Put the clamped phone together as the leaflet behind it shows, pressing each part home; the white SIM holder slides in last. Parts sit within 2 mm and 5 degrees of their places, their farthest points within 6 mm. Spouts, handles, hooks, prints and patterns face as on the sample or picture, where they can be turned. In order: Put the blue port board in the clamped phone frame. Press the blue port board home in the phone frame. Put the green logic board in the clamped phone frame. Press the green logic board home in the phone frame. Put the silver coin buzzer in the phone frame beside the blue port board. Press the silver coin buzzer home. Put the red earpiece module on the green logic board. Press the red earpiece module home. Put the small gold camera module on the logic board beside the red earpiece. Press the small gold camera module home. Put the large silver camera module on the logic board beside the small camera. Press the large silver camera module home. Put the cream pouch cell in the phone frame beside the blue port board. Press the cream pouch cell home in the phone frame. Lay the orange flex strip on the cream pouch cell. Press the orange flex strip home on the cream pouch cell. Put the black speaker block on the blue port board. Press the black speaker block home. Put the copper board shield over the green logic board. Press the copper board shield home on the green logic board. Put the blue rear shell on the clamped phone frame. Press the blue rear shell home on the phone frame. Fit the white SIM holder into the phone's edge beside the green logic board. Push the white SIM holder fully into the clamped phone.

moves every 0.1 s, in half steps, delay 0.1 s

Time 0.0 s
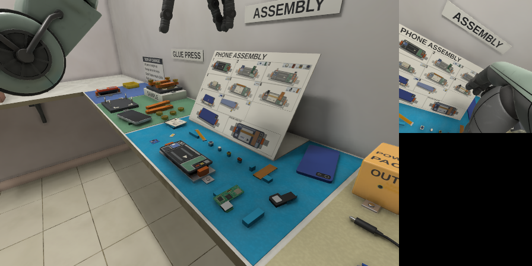C526 R496497379500600500594500534115t519487648i527625649m505626650r484626645e436507323

hold
Rm500498500
Ri497500500m500477498r500488501
Ri495500500m501448482r500451492
Ri493500499m502436455r502430465
Rm502455450r503442438
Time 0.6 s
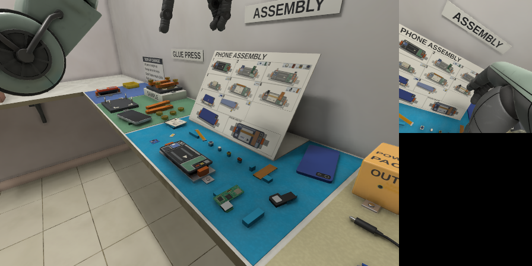C526 R496497379500600500594500534091t519487648i522623649m506571629r483575635e436507323

Rm502481465r503474446
Rm501496487r501495471
Rm500498492
Ri500501500m500500494
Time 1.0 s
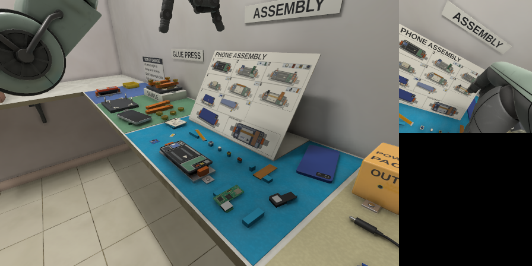C526 R496497379500600500594500534081t520487647i520621650m508553594r487548581e436507323

R498504500t500503501i500497500m500500496r500500499
R495510503t500507501i500493500
R489520504500498500500t500510501i500491500
R481532508500496500500t500511500i500491500
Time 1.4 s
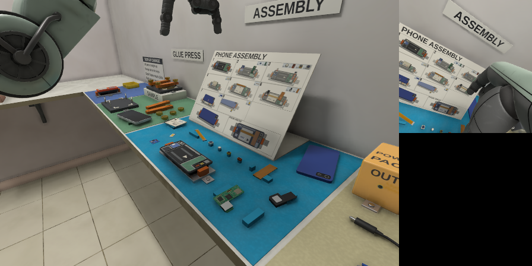C526 R495500380500600500594500534070t520494649i520613650m508553590r487548580e434508322

R474544512500494500500t500510500i500490500
R470554514500492500500t500510500i500490498
R466560515500492500500t500510500i500489492
R465560518502494500500t500510495i501490486
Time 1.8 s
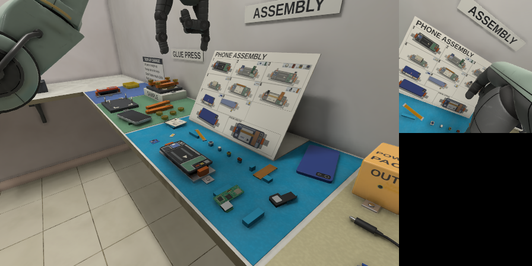C526 R488511383500600499592500539050t520507649i520599647m508553590r487548580e427512315

R467560517502494500500t501511488i502491484
R466562515500492500500t501510484i502492489
R466562515500492500500t501507486i501491495
R466562515502492500500t501507491i500497498
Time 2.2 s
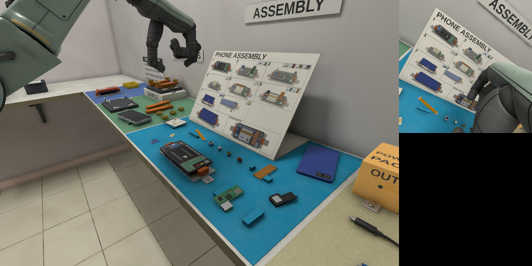C526 R481525387500600499590500544030t521521633i522587631m508553590r487548580e419515308

R464562516502494500500i501497500
R464560516500494500500i500498500
R467560517500492500500
R467562517502492502500t500502500
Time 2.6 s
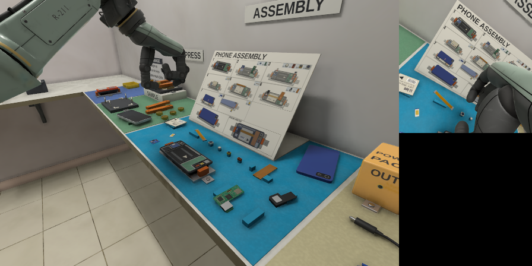C526 R473539391500600499587500549023t522526629i523583631m508553590r487548580e414517302

R466560515502494502500t500501500
R466560515500492500500t501503499i501497499m500500499r500500499
R466560515500492500500t500502500i500500499m500500499r500501500
R466560515502494500500i500499500r500500499
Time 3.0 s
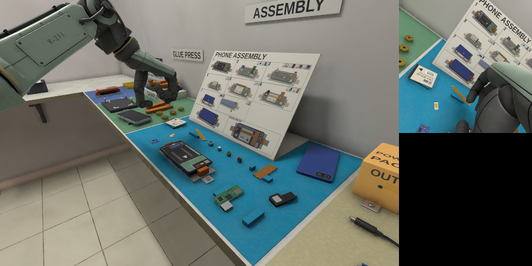C526 R466553394500600499584500554020t522528628i523582630m508553589r487549579e411517298

R470556514502494500500t500501500i500502500m500500501r500500501
R472552514500494500500t500501500
R476546511500494500500i500501500
R481538508
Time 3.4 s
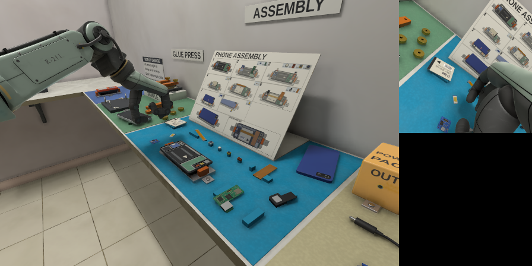C526 R460564397501600499582500558019t522530629i523583630m508553590r487549580e410518296

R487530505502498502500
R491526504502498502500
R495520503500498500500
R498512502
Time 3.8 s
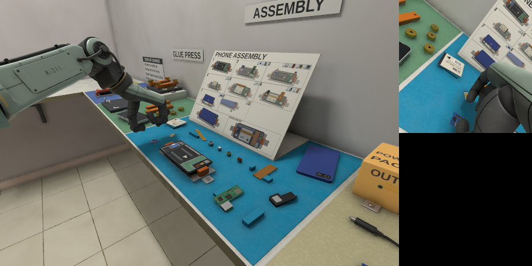C526 R457570398500600500581500559019t522530629i523583630m508553590r487549580e410518295

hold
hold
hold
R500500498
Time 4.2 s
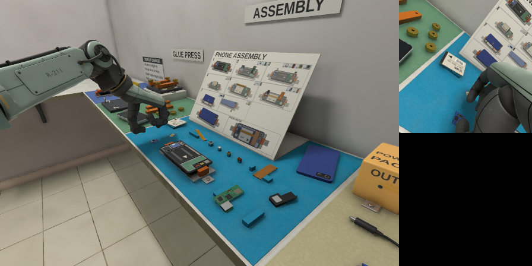C526 R457571399500600500581500559019t522530629i523583630m508553590r487549580e410518295

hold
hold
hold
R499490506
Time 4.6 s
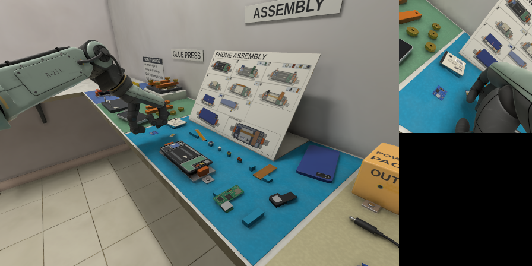C526 R457571398500600500581500559019t522530629i523583630m508553590r487549580e410518295

R495480515500502500500
R487482535500504500500
R481490553500506500500
R481500555500506500500
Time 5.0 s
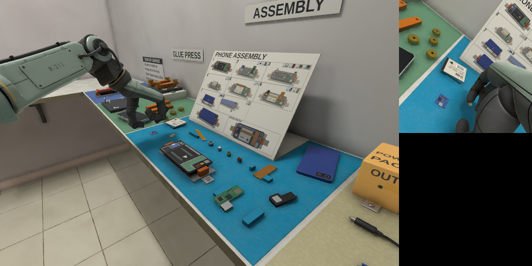C526 R455568406500600500582500557019t522530629i523583630m508553590r487549580e411517302

R485508544500504500500
R491512524
R498512509
hold
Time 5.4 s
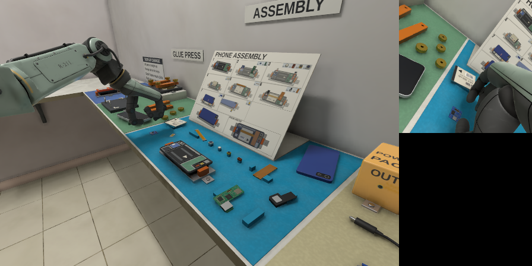C526 R452570412500600500583500555019t522530629i523583630m508553590r487549580e411516308

hold
R500500500
hold
R500498500
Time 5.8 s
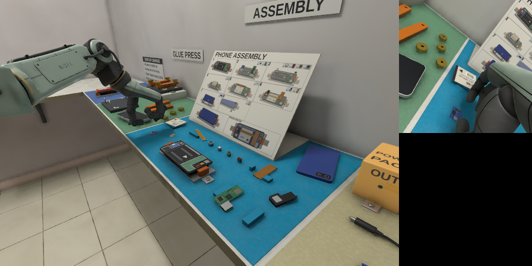C526 R453570412500600500583500555019t522530629i523583630m508553590r487549580e411516308

R498490502
R498486509
R497500517
R496520519
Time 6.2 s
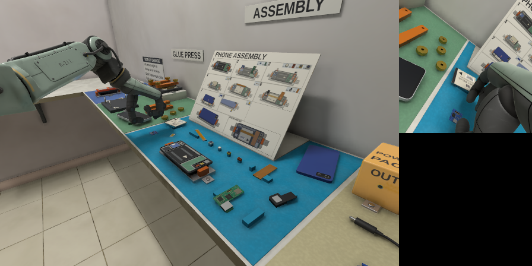C526 R452569414500600500583500555019t522530629i523583630m508553590r487549580e412515309

R497524513
R499516506
hold
hold
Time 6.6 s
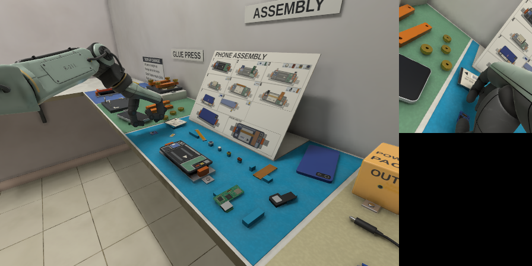C526 R452573416500600500583500555019t522530629i523583630m508553590r487549580e412515311

hold
hold
R500506500
R498512498
R497518496
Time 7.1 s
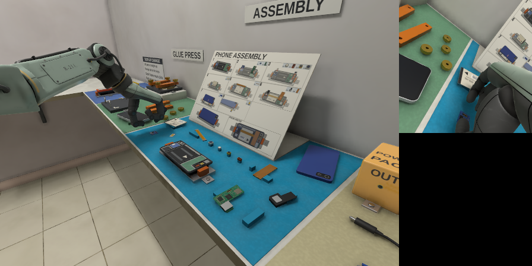C526 R452574416500600500583500555019t522530629i523583630m508553590r487549580e412515311

R497524496
R498526498
R498526498
R500520500
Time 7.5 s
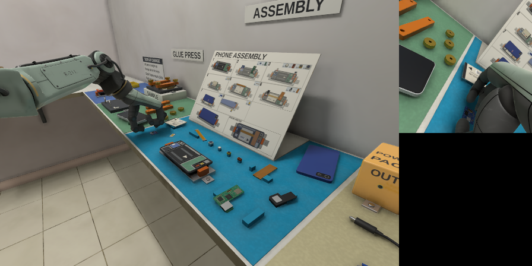C526 R451579415500600500583500555019t522530629i523583630m508553590r487549580e412515311

R500512500
R500508498
hold
Ri499500501
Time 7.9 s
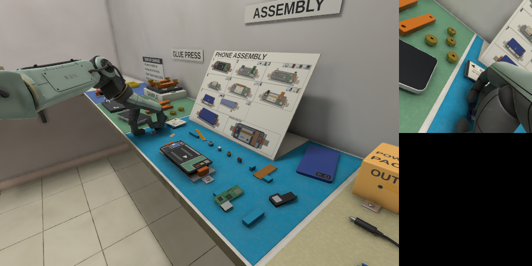C526 R451580416500600500583499555019t522530628i523583629m508553590r487549580e412515311

Ri499500502
R500506498
R500504498498496500500
R498502500498494500500
Ri499501501
R500504500500498502500
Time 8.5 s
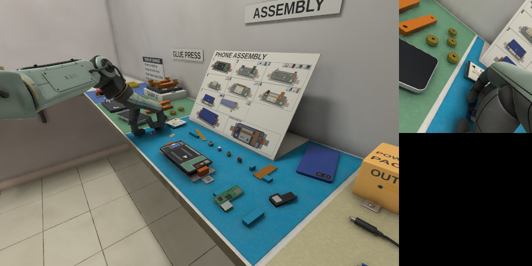C526 R451580416501600500582499557019t522530629i523583630m508553590r487549580e412515311

hold
hold
Rt500502500i500499501
Rt500505500i500495500
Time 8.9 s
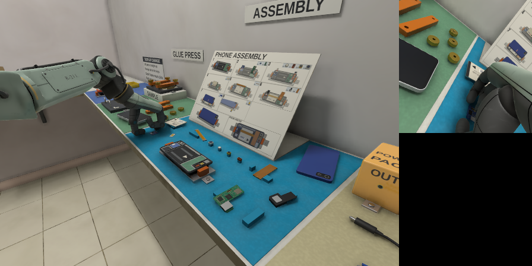C526 R451580416500600501582499558018t522530629i523582630m508553590r487549580e412515310

hold
Ri501495500
Rt500502500i500496500
Ri500496501
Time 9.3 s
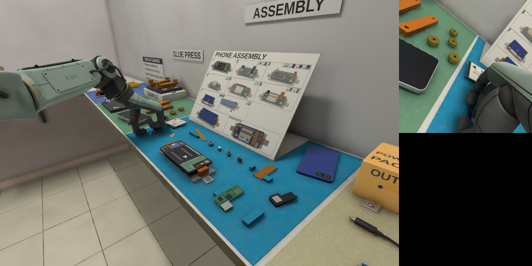C526 R451580416500600501582500558011t522535629i524577630m508553590r487549580e412515310

Rt500502500i500496501
Rt500503500i500496501
Rt500503500i501495500
Rt500503500i501495500
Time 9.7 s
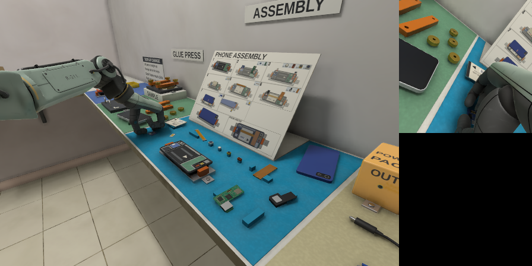C526 R451580416500600501582500558005t522538629i524572630m508553590r487549580e412515310

Rt500503500i501495500
Rt500503500i500496501
Rt500503500i500496501
Rt500504500i500496501
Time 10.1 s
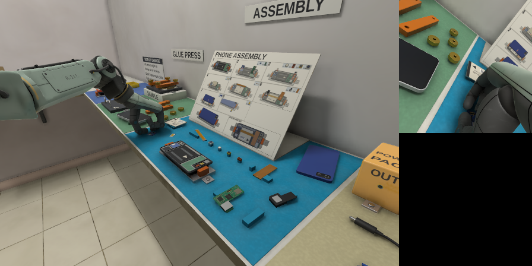C526 R451580416500600501582500558000t522541629i525566630m508553590r487549580e412515310

Rt500504500i500496500
Rt500505500
Rt500505500
R498498498t500504500
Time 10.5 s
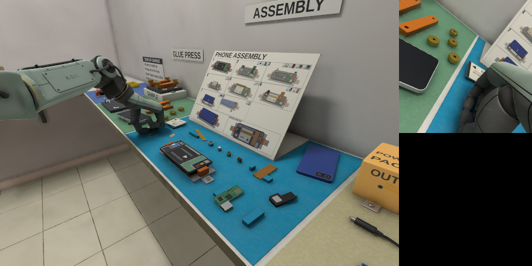C526 R451580416500600501582500558000t522546629i525563630m508553590r487549580e412515310

R500494498t500500499
R500482500t500502498i500497499m500500499r500500499
R502470498500504500500t501505497i501495497m500499496r500500496
R509458486500518500500t501506497i501494497
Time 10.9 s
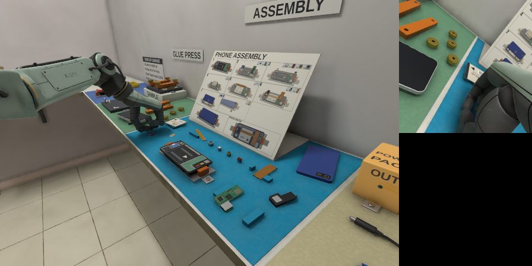C526 R451577415500600500582500557000t522547628i525562630m508552588r487549579e412515310

R517452474500532500500m500500496r500500496
R523466464498544500500m500500496r500500497
R528486457498554500500m500500496r500500497
R530496457498556500500t501504498i501497498m500500496r500500497
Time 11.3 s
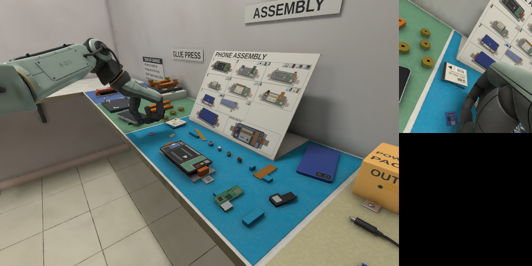C526 R456569408500600501596500528000t522548628i525562630m508552583r487549574e412515310

R530498457498556498500t500501499i500499499m500500496r500501497
R530500457498558498500m500501498
R529500455498558500500m500501500
R530500457500556500500i500499500r500500501
